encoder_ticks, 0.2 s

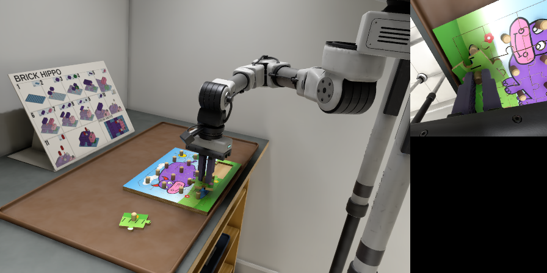R joints 53 87 -99 141 -99 88 5, 530 89 69, 0 -1 -100, 99 -13 0, 11. Torso joints 622. Base. Camera 273 839 482, 32 -88 -35, -92 -37 10
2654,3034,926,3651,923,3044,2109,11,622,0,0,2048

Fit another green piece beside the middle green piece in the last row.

2787,3046,918,3667,922,3038,2073,0,622,0,0,2048
